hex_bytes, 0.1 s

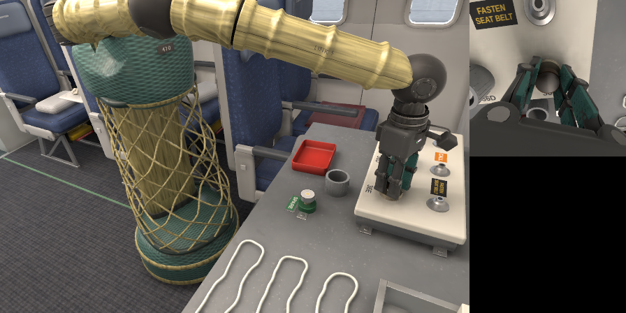R 298 459 527, 0 100 0, -79 0 -61, 31. Camera 553, -5 56 83, 100 10 0

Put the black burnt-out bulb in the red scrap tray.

7FC7FE79D800800800CA7
